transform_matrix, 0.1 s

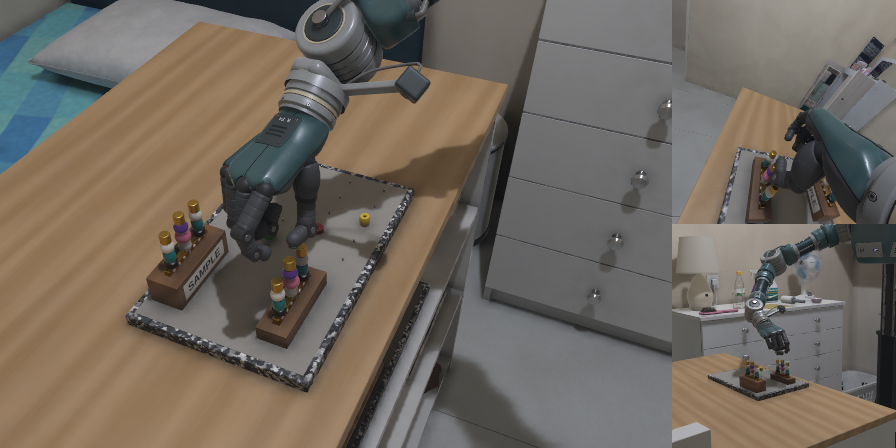R 532 25 113, -13 37 -92, 23 91 33, 16, tips 17 25 107, 17 68 108, 6 44 74, -10 40 66, -21 39 60. Base. Camera 276 401 571, 33 -66 -68, -90 -45 -1
matrix: -0.965 0.229 -0.125 0.532 0.169 0.914 0.368 0.025 0.199 0.334 -0.921 0.113; gripper: 0.016; thumb: 0.017 0.025 0.107; index: 0.017 0.068 0.108; middle: 0.006 0.044 0.074; ring: -0.010 0.040 0.066; little: -0.021 0.039 0.060
base: 0.000 0.000 0.000

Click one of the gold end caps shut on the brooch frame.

matrix: -0.989 0.057 -0.137 0.532 0.006 0.938 0.348 0.030 0.149 0.343 -0.927 0.116; middle: 0.006 0.044 0.073; ring: -0.010 0.040 0.065; little: -0.022 0.039 0.059
